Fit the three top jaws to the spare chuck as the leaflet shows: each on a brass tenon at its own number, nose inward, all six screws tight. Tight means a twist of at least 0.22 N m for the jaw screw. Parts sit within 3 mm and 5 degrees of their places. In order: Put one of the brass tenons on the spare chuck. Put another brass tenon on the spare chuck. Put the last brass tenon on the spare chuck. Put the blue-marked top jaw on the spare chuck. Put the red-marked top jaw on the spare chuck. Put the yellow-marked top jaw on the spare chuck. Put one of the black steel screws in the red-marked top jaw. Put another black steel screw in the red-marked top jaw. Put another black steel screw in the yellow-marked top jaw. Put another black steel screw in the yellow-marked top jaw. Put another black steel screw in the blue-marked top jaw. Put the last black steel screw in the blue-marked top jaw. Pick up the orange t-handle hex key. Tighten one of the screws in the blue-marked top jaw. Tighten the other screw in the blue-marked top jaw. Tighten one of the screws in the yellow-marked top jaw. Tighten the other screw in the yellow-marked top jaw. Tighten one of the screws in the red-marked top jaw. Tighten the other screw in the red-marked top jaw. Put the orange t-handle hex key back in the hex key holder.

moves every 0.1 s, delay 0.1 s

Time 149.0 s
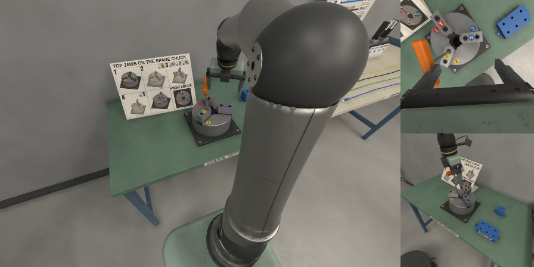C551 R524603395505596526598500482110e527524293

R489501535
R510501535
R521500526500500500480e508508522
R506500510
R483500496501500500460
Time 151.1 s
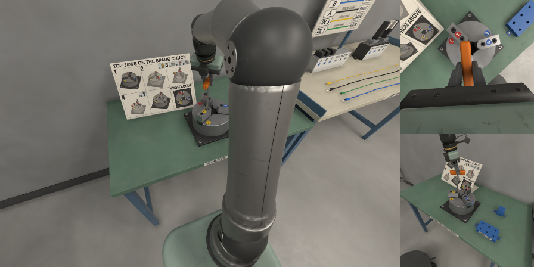C551 R512604405511596527593500462019e524527303

R500499497502519499500
R501499499501512499500
hold
R501499500500503499500
hold
hold
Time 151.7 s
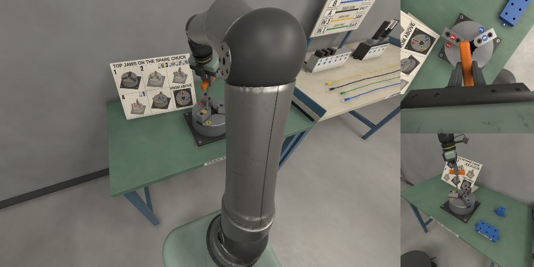C551 R512603404517595526584500446019e522527303

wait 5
R501499499500497499500
R501498499500492499500
R501496499500493500500
R500493500
R501488505
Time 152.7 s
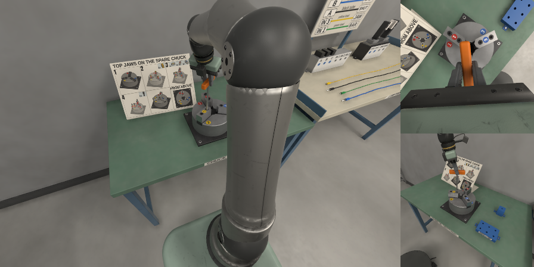C551 R512603404515595528588501452019e523526301

R501484513
R504485529500498500500
R506489544500497500500
R506500540500498500500
R504508526
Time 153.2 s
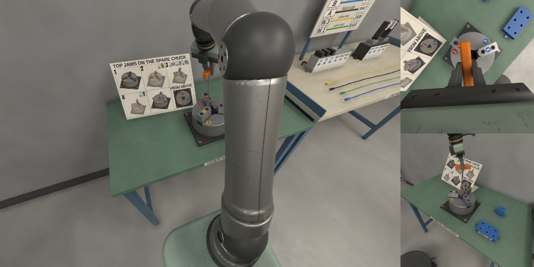C551 R514596416514595527589500455019e522531311

R502508512
R500507504
hold
R500501499
hold
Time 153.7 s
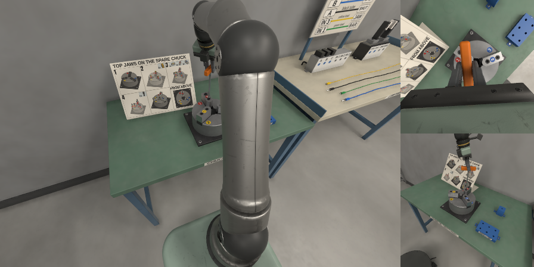C551 R515599423514595528589500455019e522534318

hold
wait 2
R499500500
R499501500
hold
hold
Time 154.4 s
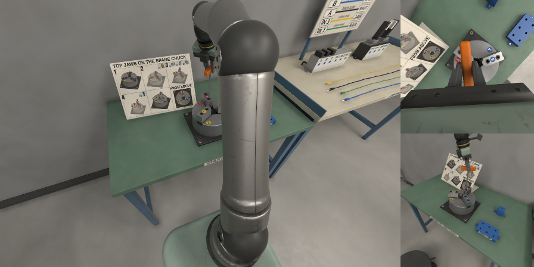C551 R515600423514595528589500455019e522534318

hold
R500500500500499500500
R500501500
R500502500
R500504500500500499500
R500505500
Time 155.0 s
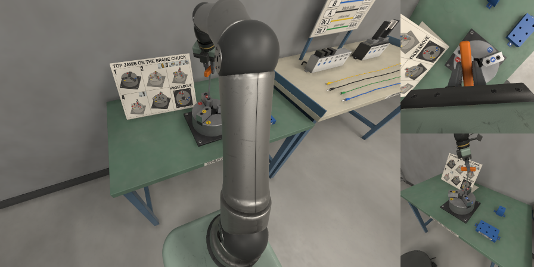C551 R515600423514595528590500456019e522534318

R500504499
R500502499
hold
hold
R500500500499500500540
R500500500499500500540
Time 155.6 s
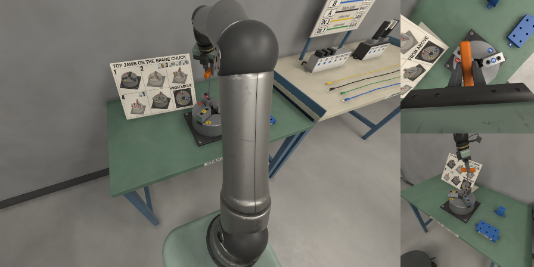C551 R515602423514595529590499456019e522534318

R500500500499500500540
R500500500500500500540
R500500500500500500540
R500500500500500500519
R500500500
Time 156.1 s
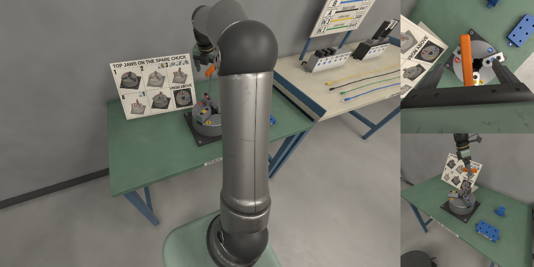C551 R515602423514595528590499456100e522534318

hold
R512500502499500501500
R532500507496500503500
R544499506495501503500
R544500498
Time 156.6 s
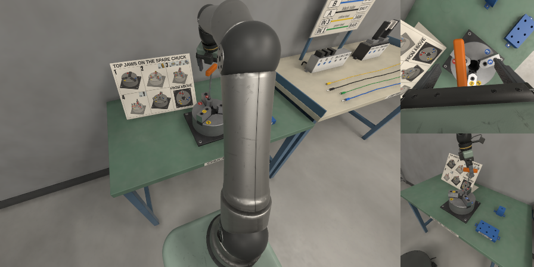C551 R521602424513596525590500456109e524535320

R534500485
R523500471
R505500465
R485500466
R471500479
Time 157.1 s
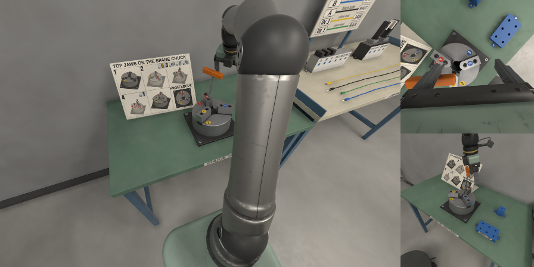C551 R536602414512597523590500455110e529530311

R464500496
R467501515
R478501530
R497501535
R517501533
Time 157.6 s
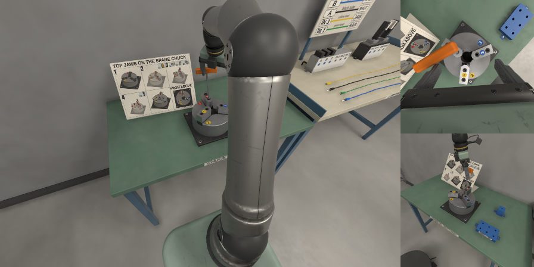C551 R521602415512597523590500455109e525531313

R531500520
R536500502
R531499483
R520500468
R501500464
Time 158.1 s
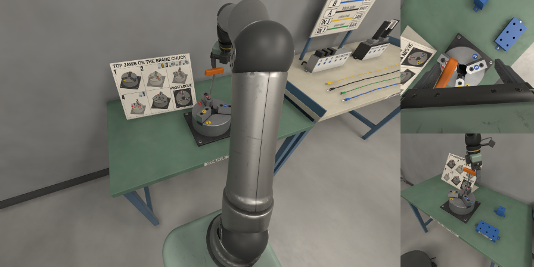C551 R535602421512597523590500456110e529534318

R482500469
R469500482
R463500500e494501502
R469501519
R482501533
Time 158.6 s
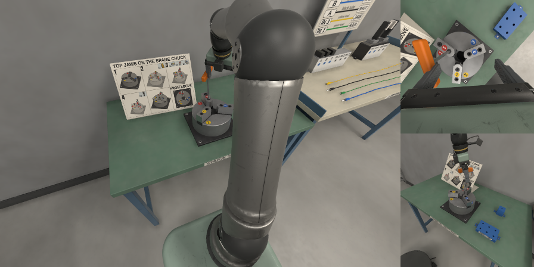C551 R525602410512596523590500455109e527529308

R500501536
R520501530
R533500516
R537500498
R530500480
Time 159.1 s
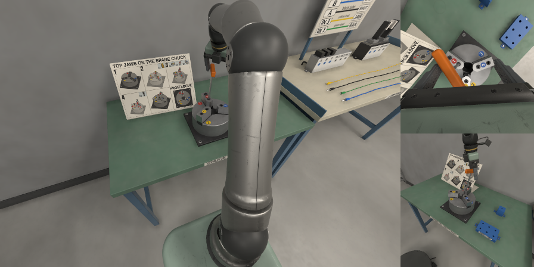C551 R528603424512597523590500456109e528536321

R516499466
R497499464
R478500470
R467501486
R463500505
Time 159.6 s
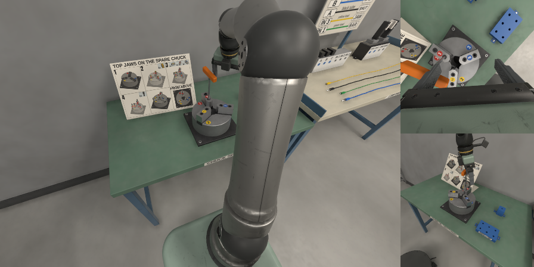C551 R530603409512597523590500455109e528528307

R472501522
R486501534
R505501536
R524501528
R534500512
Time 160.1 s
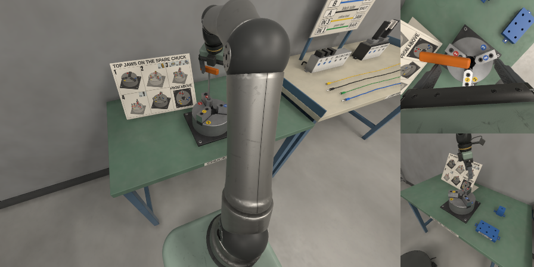C551 R522603421512597523590499456109e526534318

R536500493
R527500477
R512499465
R492500465
R475500473
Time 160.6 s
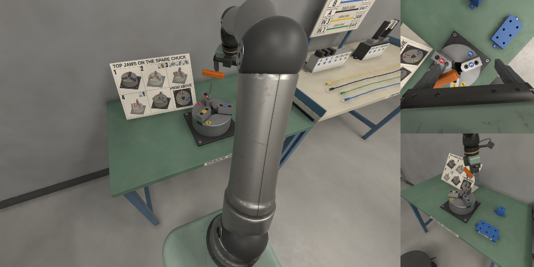C551 R536603413512597523590500455110e530529309

R466501490
R464500509
R474501525
R490501535
R510500534e506517531
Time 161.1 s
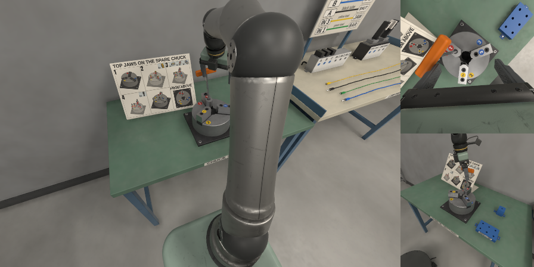C551 R521603414512597523590500455109e526531312

R527501526
R521500514501500500481
R494500505
R473500499500499500464
R468501498
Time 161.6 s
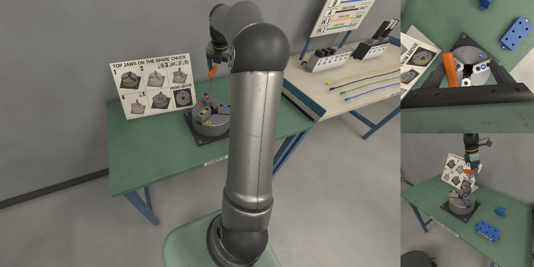C551 R526603425512597523590500456090e528536322

R476501498
R488500499
hold
hold
R500500500500500500460
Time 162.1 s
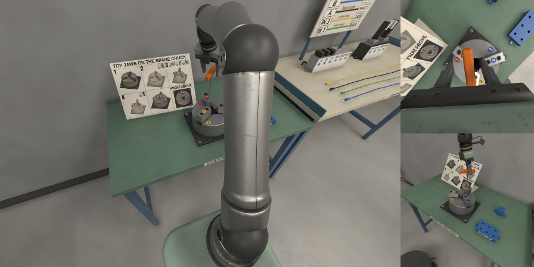C551 R516603425512597523590500456055e524537322

R500500500500500500460
R500500500500500500460
R500500500500500500474
hold
hold
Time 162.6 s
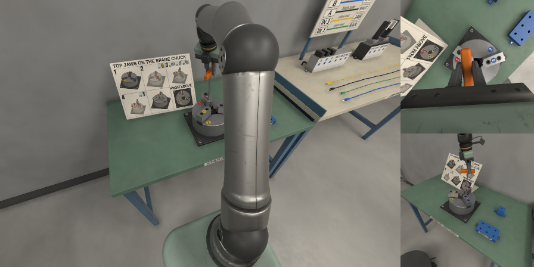C551 R516603425511597523590500456018e524537322

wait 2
R501500500500508500500
R502500500499516500500
R502500500499518500500
R502500499500519501500
R503500499500519501500
